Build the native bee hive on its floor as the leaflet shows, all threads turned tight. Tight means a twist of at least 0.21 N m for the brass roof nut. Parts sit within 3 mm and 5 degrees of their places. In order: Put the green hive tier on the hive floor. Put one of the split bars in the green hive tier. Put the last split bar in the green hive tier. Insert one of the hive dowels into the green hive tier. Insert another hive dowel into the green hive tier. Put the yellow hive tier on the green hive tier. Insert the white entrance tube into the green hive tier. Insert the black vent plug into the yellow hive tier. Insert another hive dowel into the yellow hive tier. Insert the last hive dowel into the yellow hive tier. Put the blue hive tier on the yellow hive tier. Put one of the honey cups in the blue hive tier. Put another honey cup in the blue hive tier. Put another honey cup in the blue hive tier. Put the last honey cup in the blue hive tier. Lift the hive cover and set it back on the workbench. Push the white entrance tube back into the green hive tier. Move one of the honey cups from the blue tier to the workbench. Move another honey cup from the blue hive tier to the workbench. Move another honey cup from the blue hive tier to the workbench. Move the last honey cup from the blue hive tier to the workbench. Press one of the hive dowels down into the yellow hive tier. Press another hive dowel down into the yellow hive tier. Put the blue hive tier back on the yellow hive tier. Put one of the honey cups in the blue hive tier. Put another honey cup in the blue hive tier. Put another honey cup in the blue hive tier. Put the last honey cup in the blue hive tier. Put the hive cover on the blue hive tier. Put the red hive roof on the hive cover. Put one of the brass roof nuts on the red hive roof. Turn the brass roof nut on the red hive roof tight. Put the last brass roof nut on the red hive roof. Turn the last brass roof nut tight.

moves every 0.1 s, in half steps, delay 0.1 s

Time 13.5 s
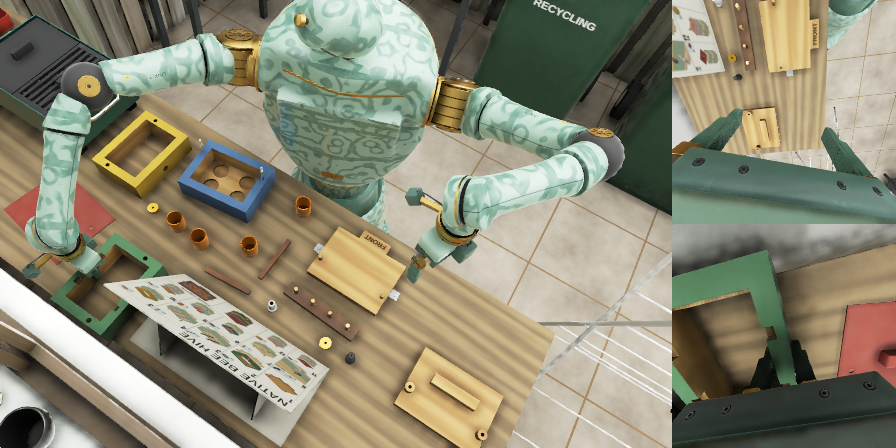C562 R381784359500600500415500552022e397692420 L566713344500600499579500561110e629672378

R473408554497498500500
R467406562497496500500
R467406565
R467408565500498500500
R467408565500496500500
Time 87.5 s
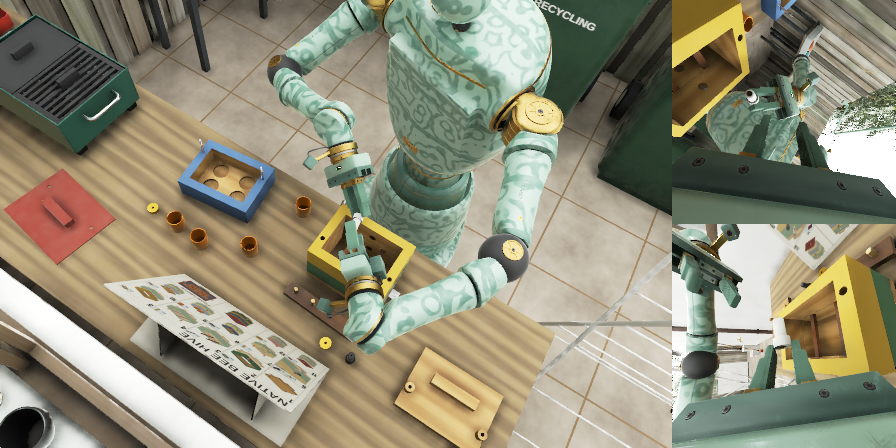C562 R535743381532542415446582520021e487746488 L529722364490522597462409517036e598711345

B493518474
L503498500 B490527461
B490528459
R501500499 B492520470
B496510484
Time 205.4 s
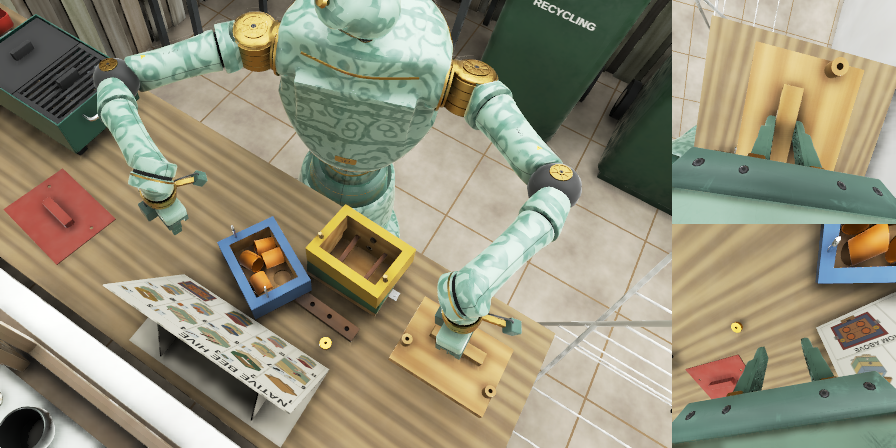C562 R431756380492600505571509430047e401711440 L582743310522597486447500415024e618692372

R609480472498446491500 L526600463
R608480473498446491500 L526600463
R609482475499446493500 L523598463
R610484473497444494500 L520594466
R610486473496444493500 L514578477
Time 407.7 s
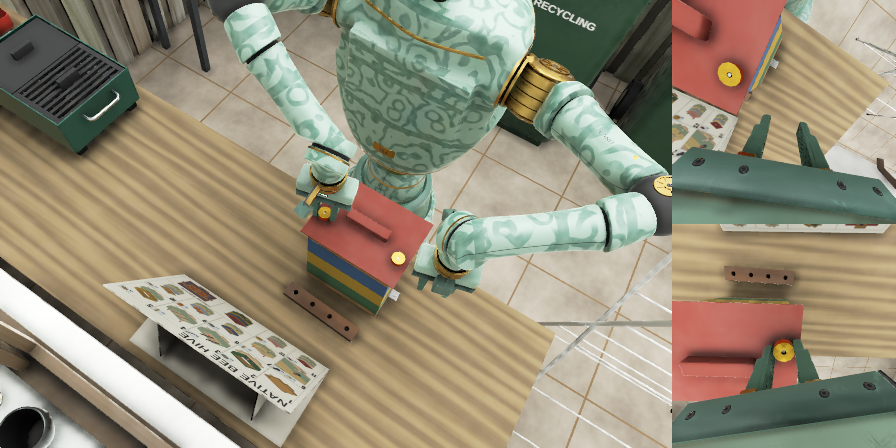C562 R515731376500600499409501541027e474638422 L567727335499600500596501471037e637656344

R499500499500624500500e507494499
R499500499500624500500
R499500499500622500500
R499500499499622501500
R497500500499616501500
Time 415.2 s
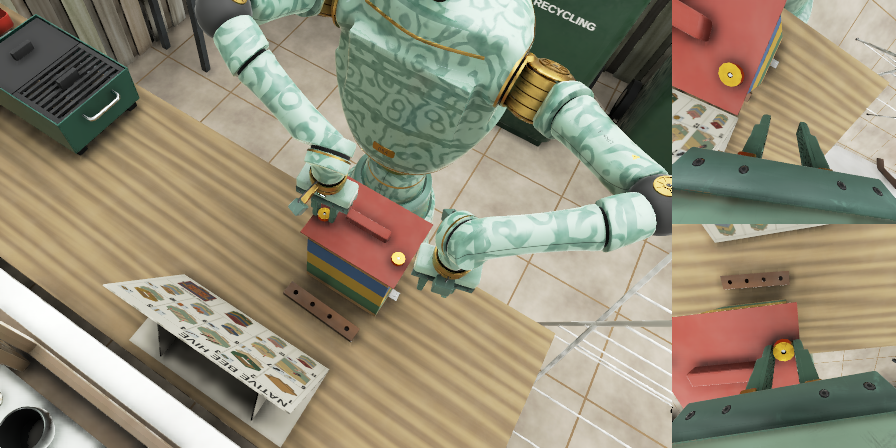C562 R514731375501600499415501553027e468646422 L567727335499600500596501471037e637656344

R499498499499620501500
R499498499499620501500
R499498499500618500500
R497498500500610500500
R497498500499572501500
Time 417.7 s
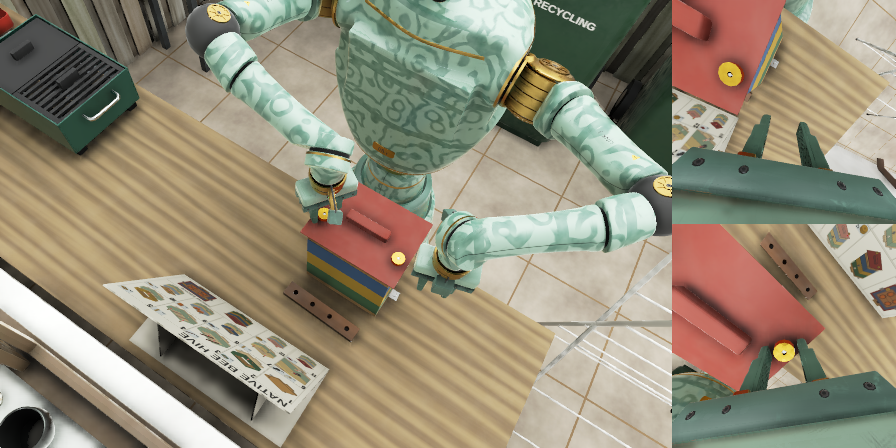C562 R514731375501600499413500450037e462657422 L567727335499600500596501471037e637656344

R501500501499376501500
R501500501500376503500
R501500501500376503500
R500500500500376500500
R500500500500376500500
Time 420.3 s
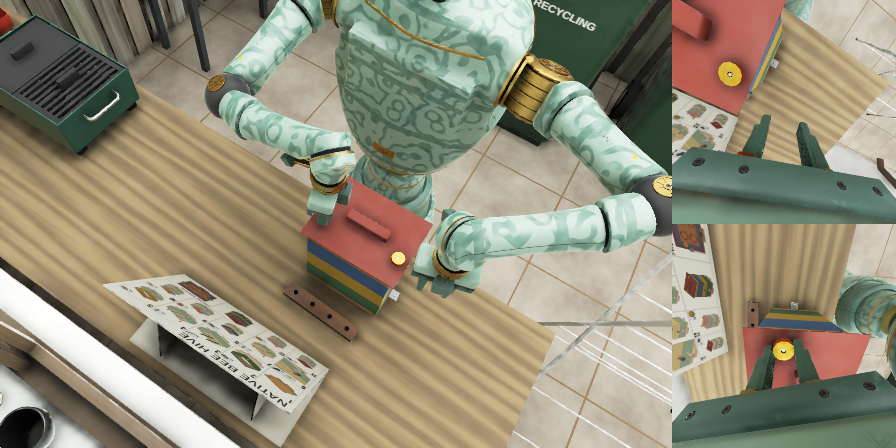C562 R514731375500600498527502596027e463698422 L567727335499600500596501471037e637656344

R500500500500610500500
R500500503500622500500
R500500503501624499500e490458498
R500500503501624499500
R501500501501624499500
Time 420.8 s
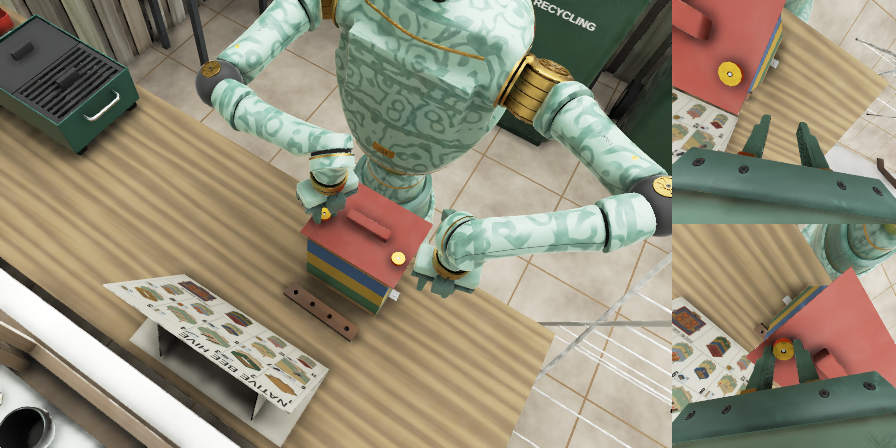C562 R514731375500600498592501539027e460688422 L567727335499600500596501471037e637656344

R503500503501624499490
R503500503501624499500
R503500503501624499500e497462500
R503500503501624499500
R504500502500626497500
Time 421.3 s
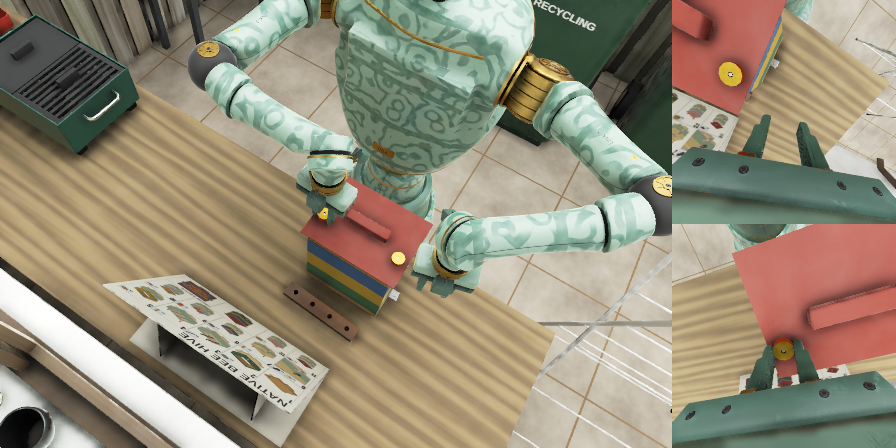C562 R514731375499600499575500434027e459676422 L567727335500600500596500471037e637656344

R504500502499626499500
R504500502499624499500
R503500500499624499500
R504500499500624497500
R504500499499624499500
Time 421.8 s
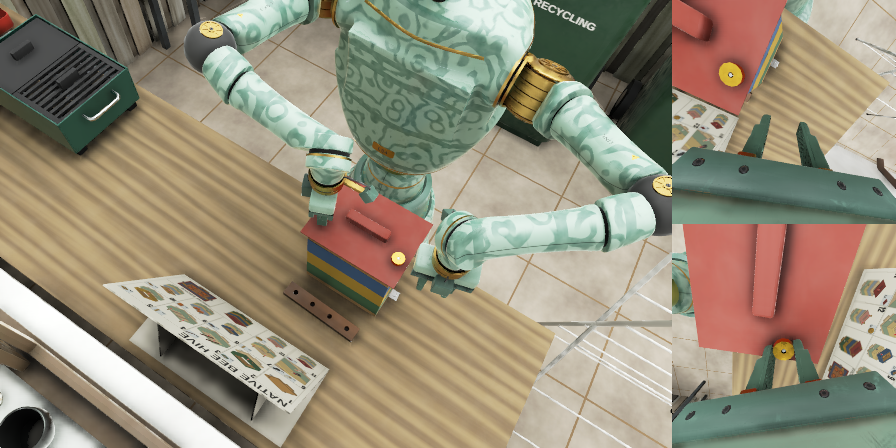C562 R514731375500600499473499404027e460665422 L567727335500600500596500471037e637656344

R504500499499624499500
R503500497500624500500
R503500497500624500500
R501500499499624499500
R501500499499624499500
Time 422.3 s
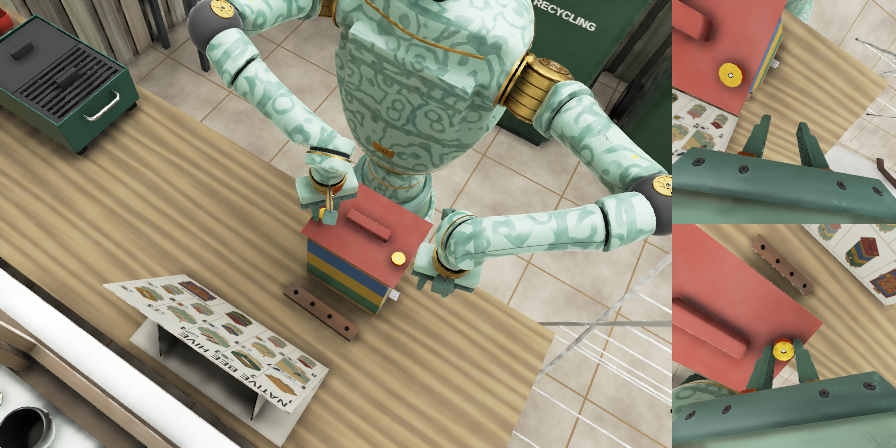C562 R514731375500600499402500482027e464653422 L567727335499600500596500471037e637656344

R500500497499624499500
R500500497500624500500
R499500499500624500500
R499500499500624500500
R499500499500624500500
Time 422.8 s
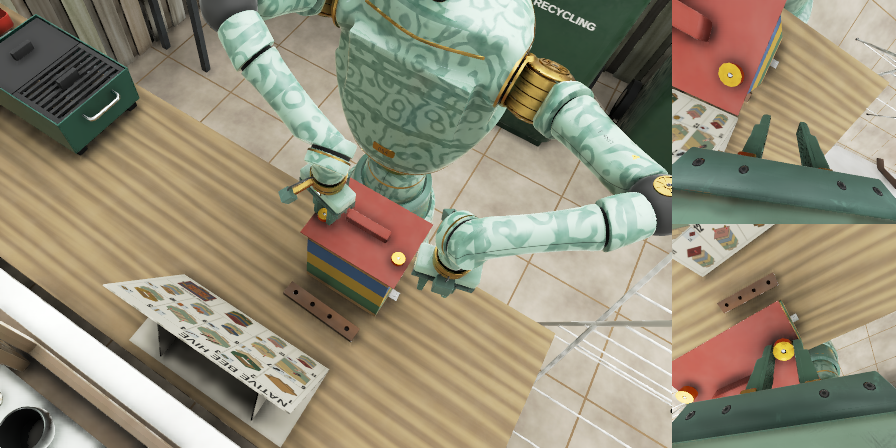C562 R515731375501600499441501581027e471642422 L567727335499600500596501471037e637656344

R497500500499624501500
R497498500499598501500
R497498500499550501500
hold
hold
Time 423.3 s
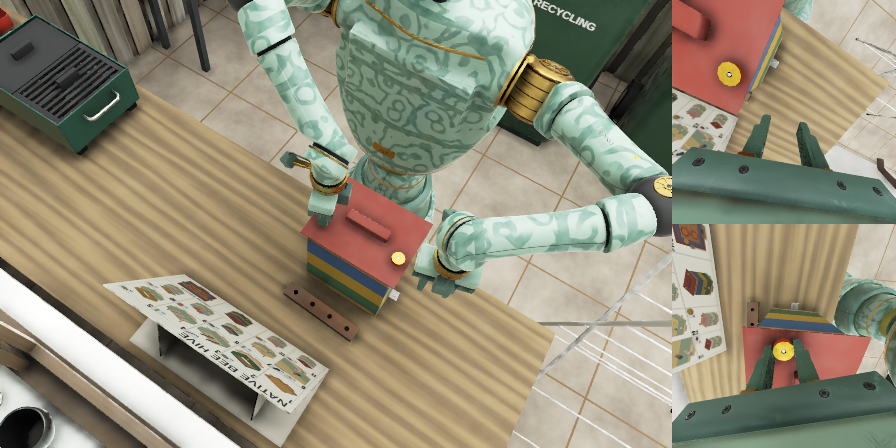C562 R515731375501600499526501597027e481633422 L567727335499600500596501471037e637656344

hold
R499498501500498503510
hold
hold
hold
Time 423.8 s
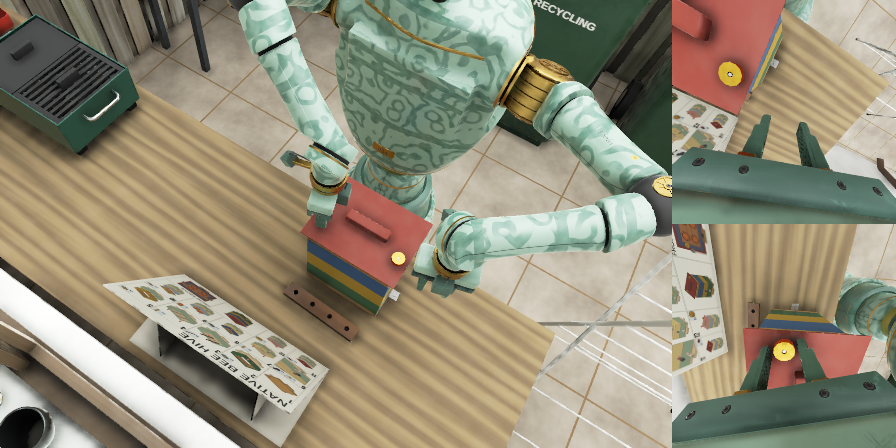C562 R514731375500600499526501596037e481632422 L567727335499600500596501471037e637656344

R501500501500472500500
R501500501500426500500e470522500
R499500501500390500500
R499500501500376500500
R501500501500376500500
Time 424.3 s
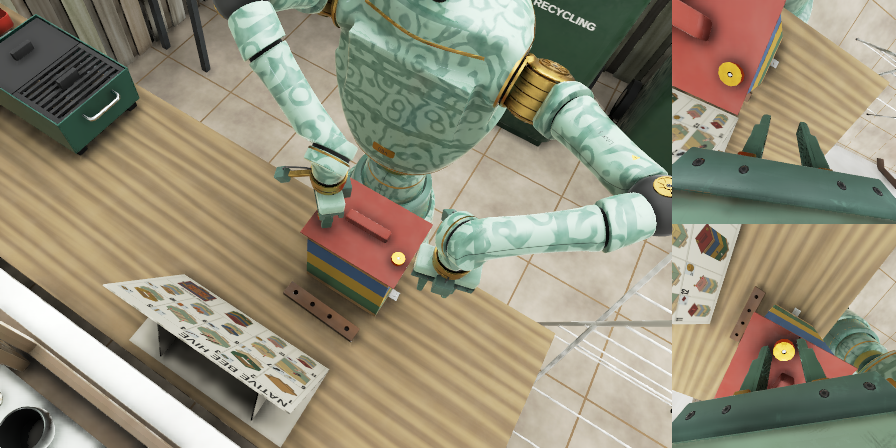C562 R514731375500600498470502595037e476637422 L567727335499600500596501471037e637656344

R501500501500376500500
R501500501501376501500
R500500500501376501500
R500500500499376501500
R500500500500376500500
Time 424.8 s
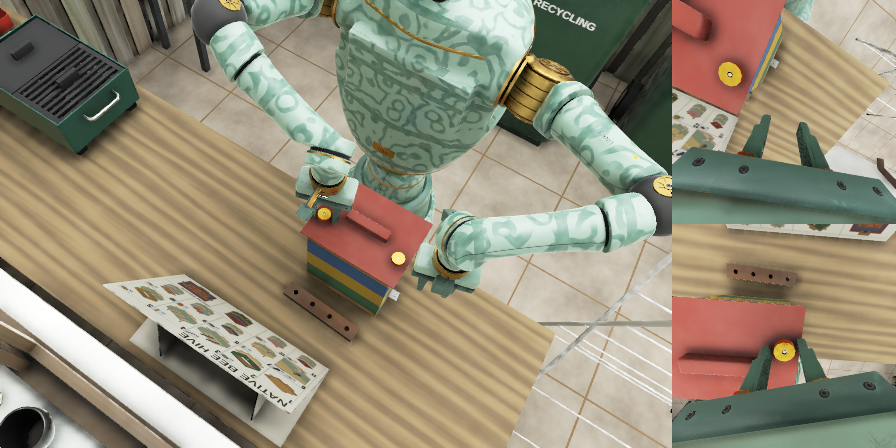C562 R514731375501600499401501514037e466650422 L567727335499600500596501471037e637656344

R501498501500376500500
R501500501500376500500
R500500500499376501500
R500500500499376501500
R501500501500376503500
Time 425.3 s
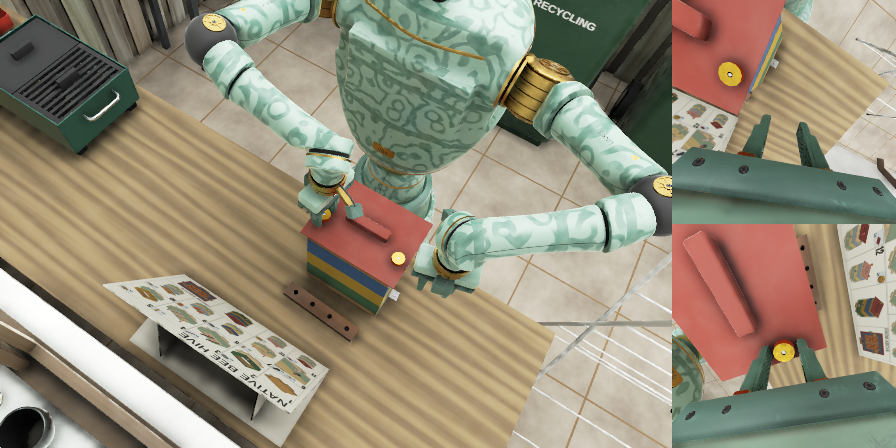C562 R514731375501600499444500417037e460662422 L567727335499600500596501471037e637656344

R501500501501376501500
R500500500500376500500
R500500500500376500500
R500500503499376501500
R501498501499376501500
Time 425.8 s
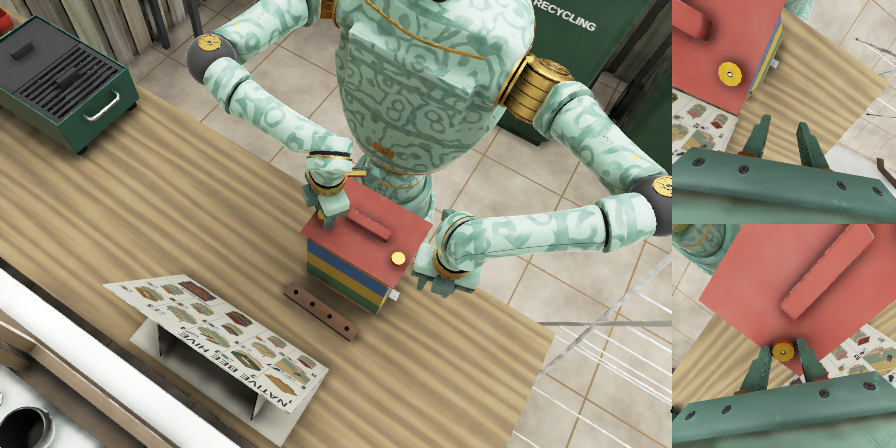C562 R514731375500600500550500414037e459673422 L567727335499600500596501471037e637656344

R501498501499376501500
R501500501500376500500
R501500501501376501500
R501500501500376500500e508548500
R501500501499376501500
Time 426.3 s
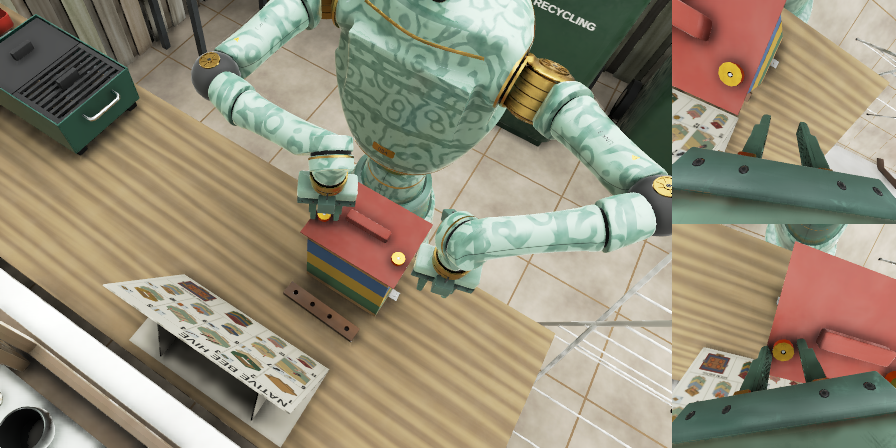C562 R514731375500600499600500508037e460683422 L567727335499600500596501471037e637656344

R501500501499376501500
R500498500499376501500
R501500501500376500500e517546501
R501500501500402500500
R501500501500450500500
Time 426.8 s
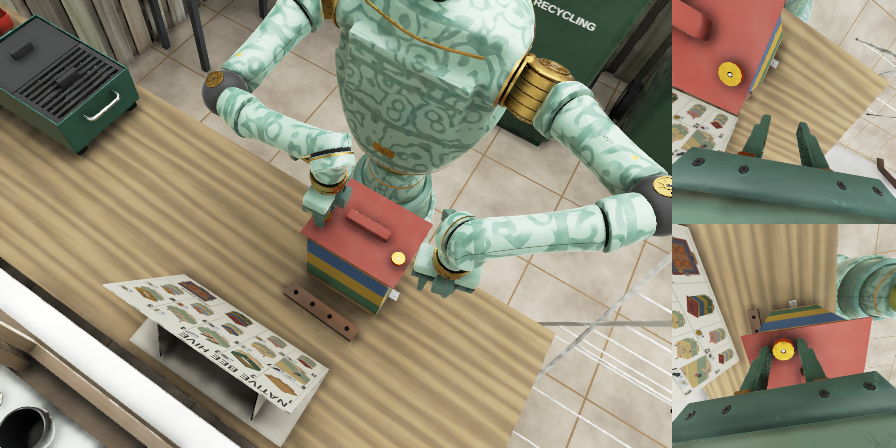C562 R514731375500600499538501593037e462695422 L567727335499600500596501471037e637656344

hold
hold
R500500500500500500482
hold
hold
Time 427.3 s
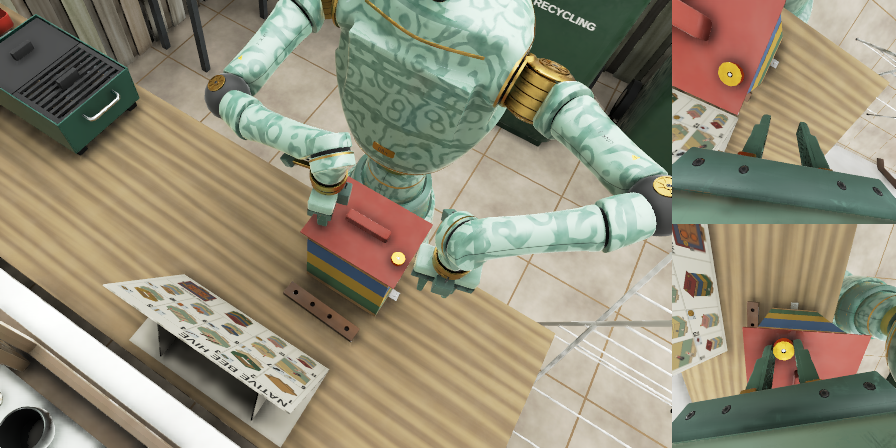C562 R514731375500600498525501597027e463698422 L567727335499600500596501471037e637656344

hold
R500498500500508500500
R500500500500550500500
R500500500500596500500
R500500500500620500500e486458496
R501500501500624500500
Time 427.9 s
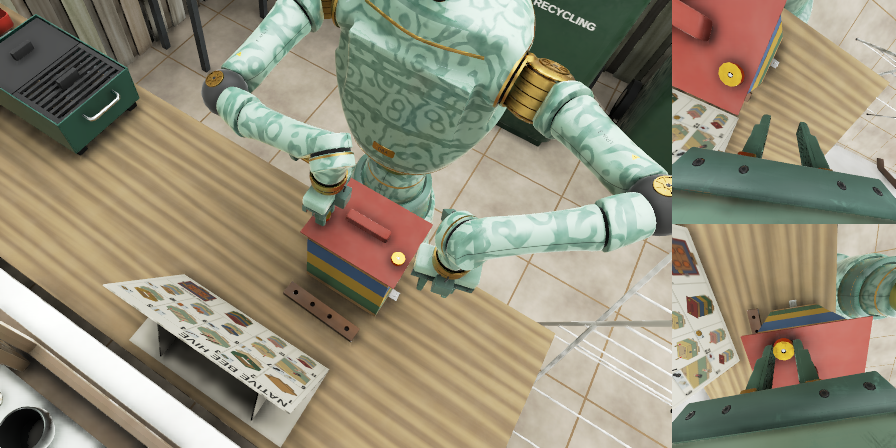C562 R514731375500600498557501582027e462694422 L567727335499600500596501471037e637656344

R501500501501624499500
R501500501501624499500e493458498
R501500501501624499500
R503500503501624499500
R503500503501624499500
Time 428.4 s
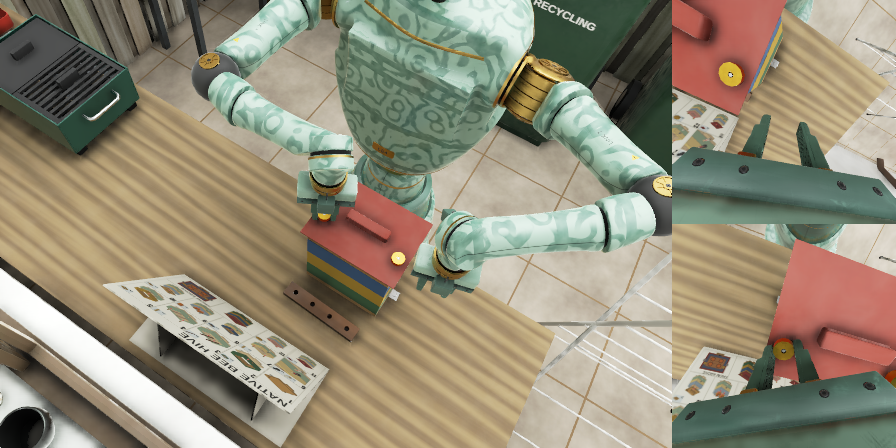C562 R514731375500600499599500485027e459683422 L567727335499600500596500471037e637656344

R503500503501626499500
R503500503501626499500
R504500502500624497500
R504500502499624499500e501466501
R504500502500624500500
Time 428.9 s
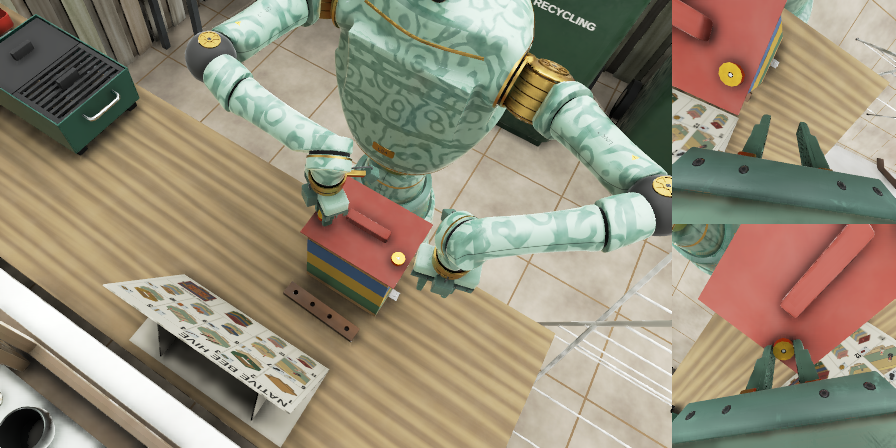C562 R514731375500600499529499404027e459671422 L567727335500600500596500471037e637656344

R503500500500624500500
R504500499499624499500
R504500499499624499500
R504498499499624499500
R501498499499624499500
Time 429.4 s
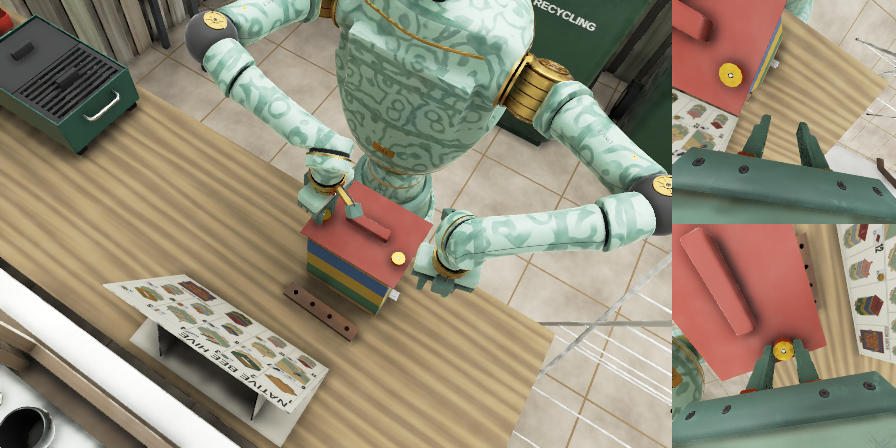C562 R514731375500600499427500432027e461660422 L567727335500600500596500471037e637656344

R501498499499624499500
R501498499499624499500
R501498499500624500500
R500498497500624500500
R499498499499624499500
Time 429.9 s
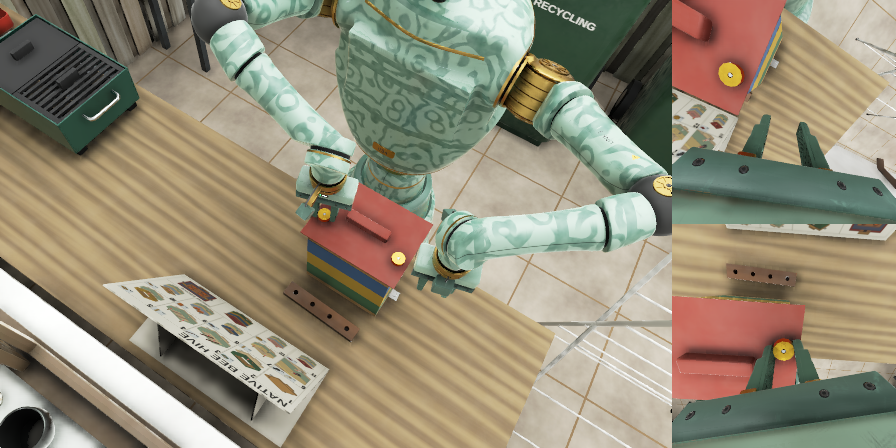C562 R514731375500600499407501536027e467648422 L567727335499600500596500471037e637656344

R499498499499624499500
R499498499500624500500e547448501
R499498499500624500500
R497498500499616501500
R499498501500576503490
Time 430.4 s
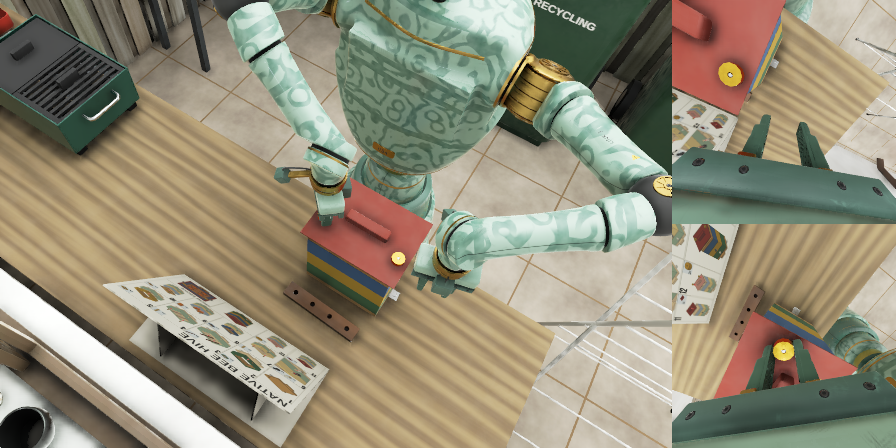C562 R515731375501600499492501600027e477636422 L567727335499600500596501471037e637656344

hold
hold
R499498501500500500500
hold
hold
R499498501500498500510
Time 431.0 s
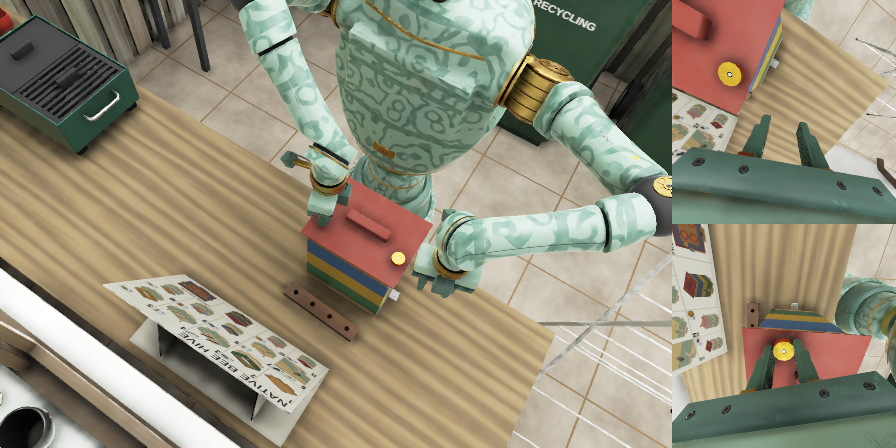C562 R515731375500600499526501596027e481633422 L567727335499600500596501471037e637656344

hold
hold
hold
R501500501500476500500
R501500501500436500500
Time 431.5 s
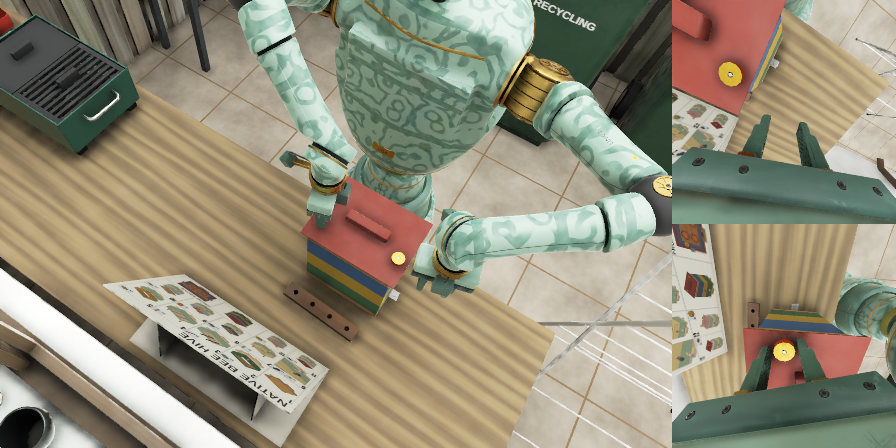C562 R514731375500600499526501597037e481633422 L567727335499600500596501471037e637656344

R500500503500404500500
R499500501499392501500
R500500500499392501500
R501498501501392501500
R501498501501392501500
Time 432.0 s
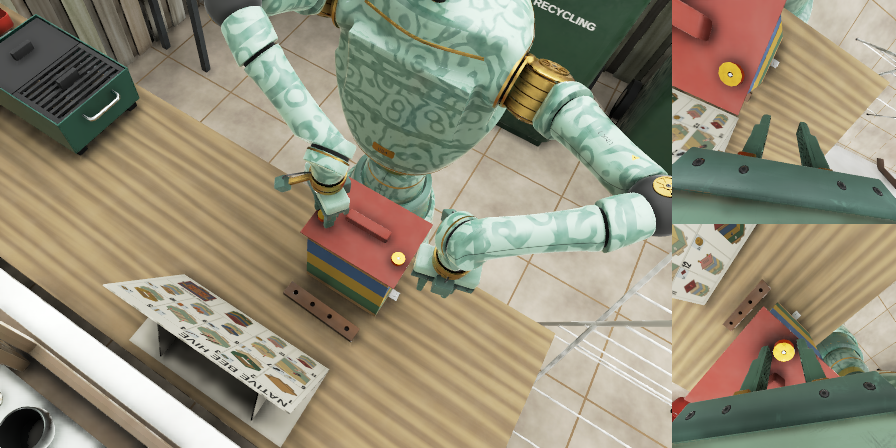C562 R514731375500600498450502586037e472641422 L567727335499600500596501471037e637656344

R500500500500392500500
R500500500500392500500
R500500500500390500500
R501500501500390500500
R501500501499392501500
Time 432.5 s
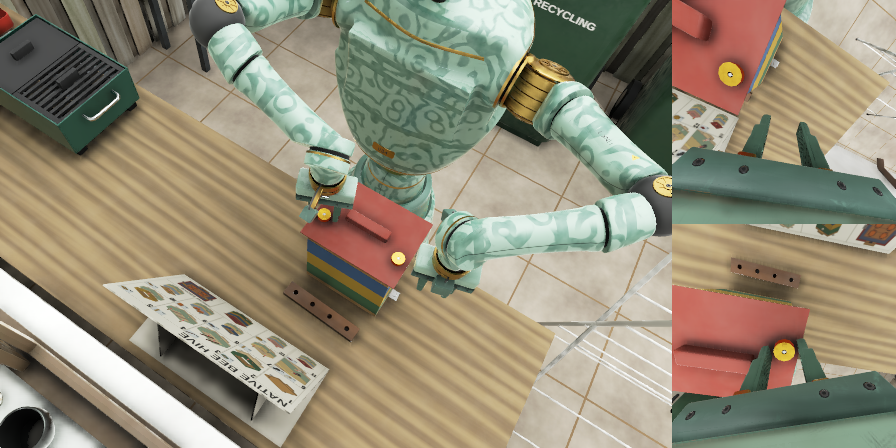C562 R514731375501600499400501506037e464652422 L567727335499600500596501471037e637656344

R501498501499416501500
R500498500500458500500
R500500500500488500500
hold
hold
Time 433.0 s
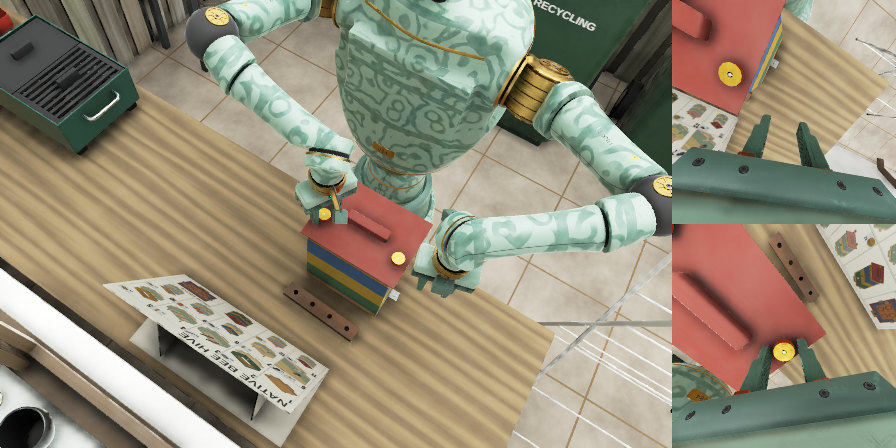C562 R514731375501600499414500450037e461659422 L567727335499600500596501471037e637656344

R500498503500502500482
hold
hold
hold
R501500501500522500500
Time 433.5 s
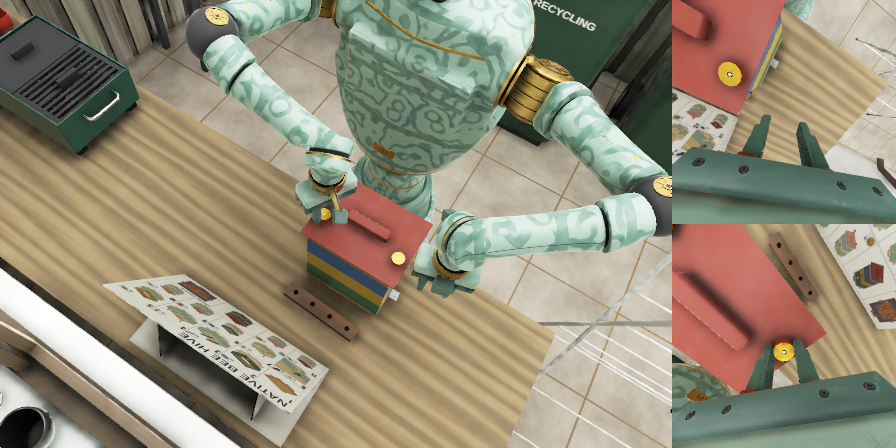C562 R514731375501600499413500450027e461659422 L567727335499600500596501471037e637656344

R501500501500564500500
R501500501500596500500
R501500501500608500500e524450500
R501500501501610499500
R501498501501610499500
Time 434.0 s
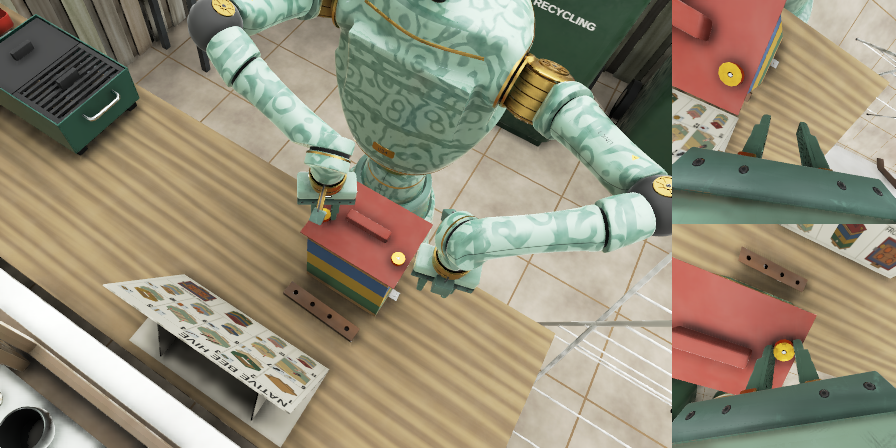C562 R514731375500600498400501506027e464652422 L567727335500600500596500471037e637656344

R501498501500610500500
R501498501500608500500
R501498501499586499500
R500498500499546499500
hold
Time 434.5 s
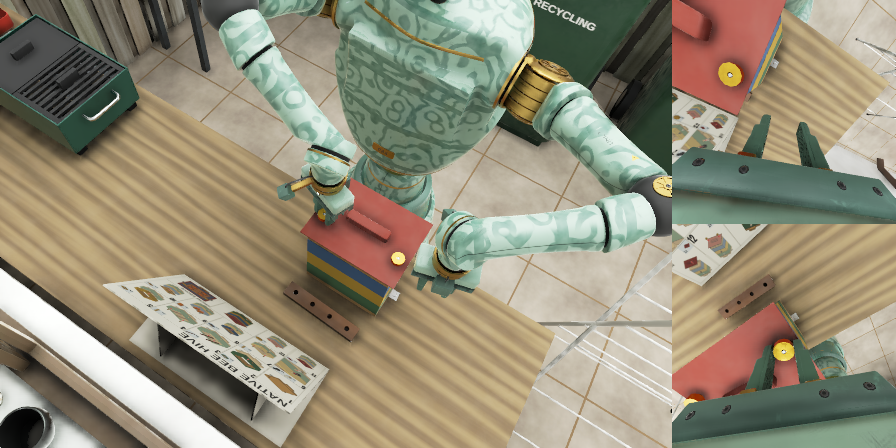C562 R514731375501600499444501583027e471641422 L567727335499600500596501471037e637656344

hold
R500498500500534500500
R500498500500562500500
R501498501500550500500
hold
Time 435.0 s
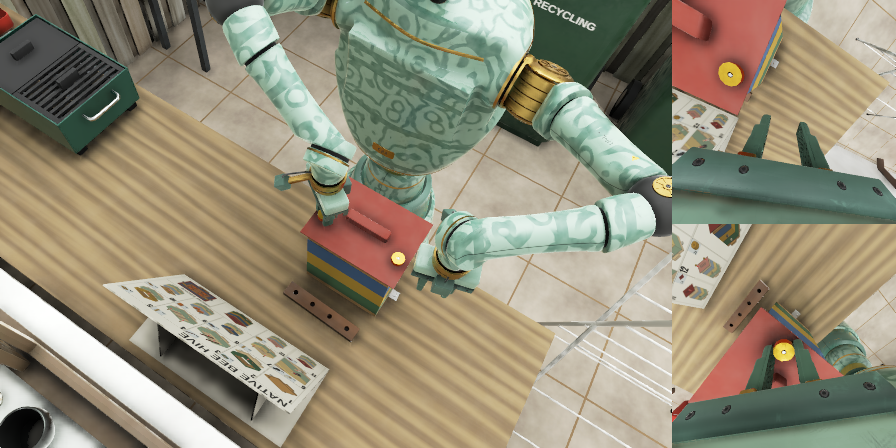C562 R514731375501600499469502595027e474639422 L567727335499600500596501471037e637656344

hold
R500498500500500500490
hold
R500498500499506501500
R500498500499534501500
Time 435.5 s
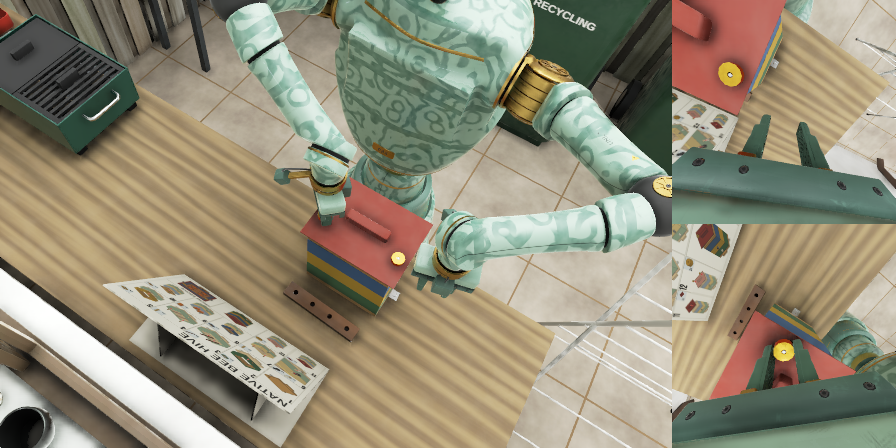C562 R514731375500600499478501597026e475638422 L567727335499600500596501471037e637656344

R500498500500558500500
R501498501500546500500
hold
hold
hold
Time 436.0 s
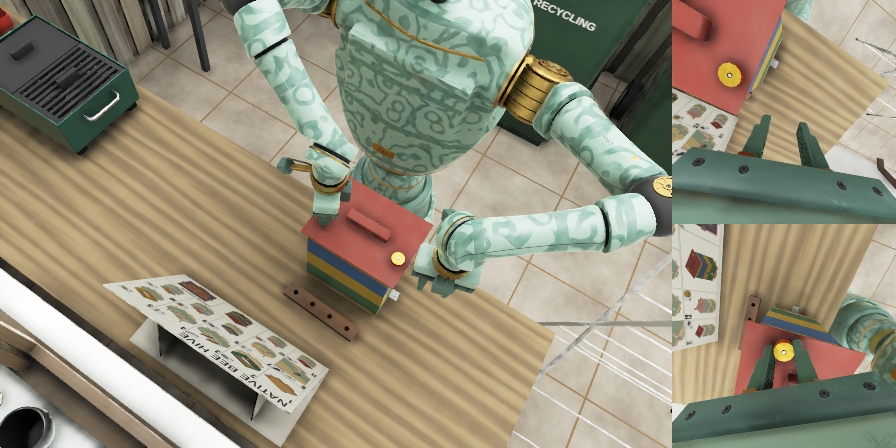C562 R514731375500600499506501600025e479635422 L567727335499600500596501471037e637656344

hold
R500498500500500500513
hold
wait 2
R501496501 L503498497500498500500
R501480501 L515498481500492500500
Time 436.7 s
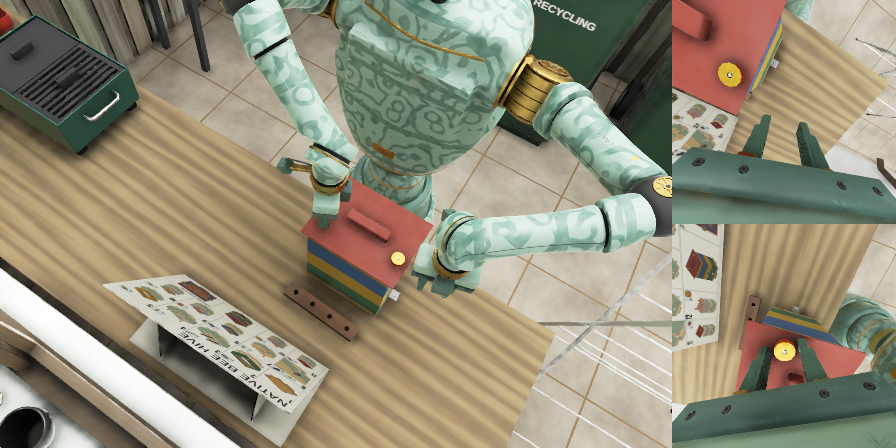C562 R514731375500600499506501600038e479635422 L567727335499600500596501471037e637656344

R500462500 L530500465500486500500
R497438497501502499500 L536500459500484500500
R493424495503506497500 L533500465500486500500
R478420493501508499500 L519500480
R464426492500508500500 L507500493
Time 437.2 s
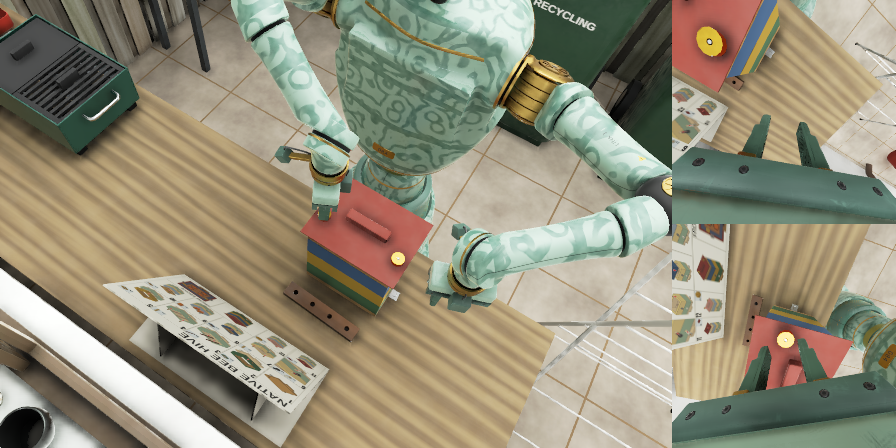C562 R514719374501600499507500600038e478630426 L574727327499600500598501482037e642658346

R462442494499508501500
R469460496499506501500
R482478498
Re493502501
hold
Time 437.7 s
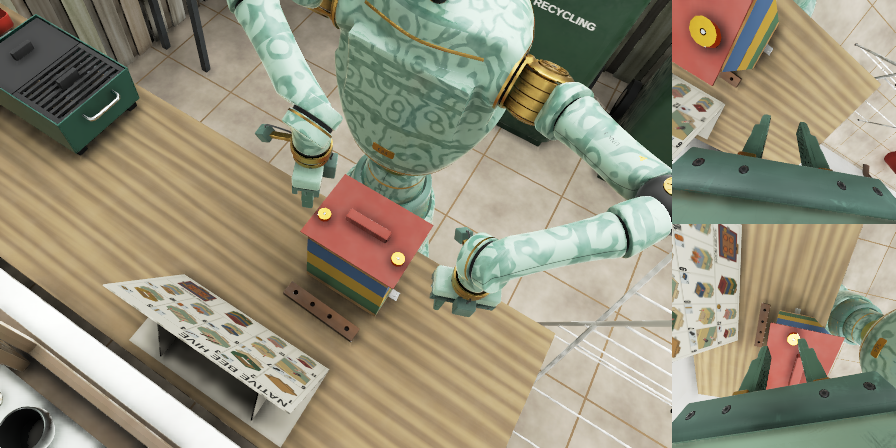C562 R506706373500600499513501599038e474625433 L574727326499600500598501482037e643658346

hold
hold
hold
hold
hold
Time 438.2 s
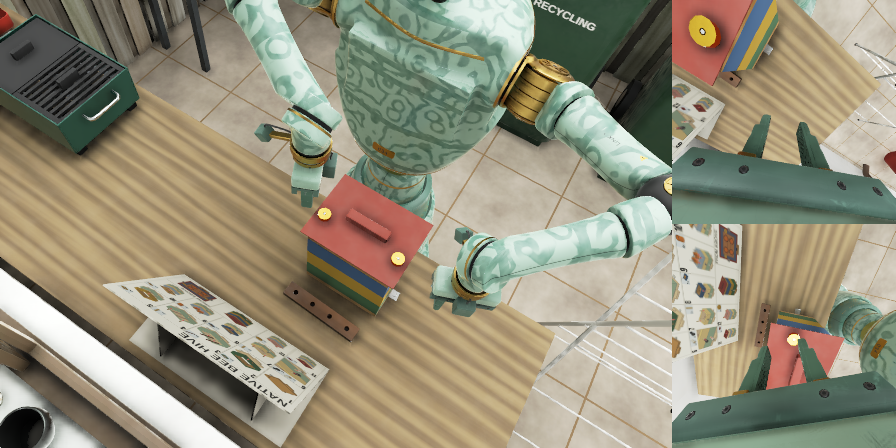C562 R506706373500600499513501599038e474626432 L574727326499600500598501482037e643658346

hold
hold
hold
hold
hold
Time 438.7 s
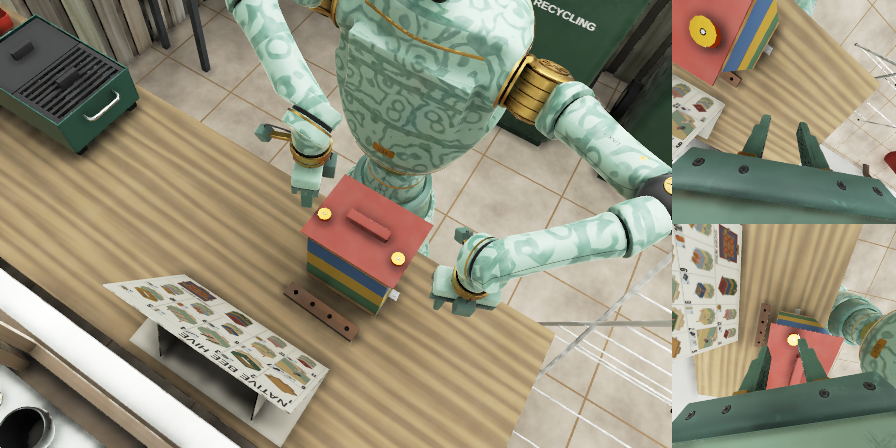C562 R506706373500600499513501599038e474626432 L574727326499600500598501482037e643658346

done
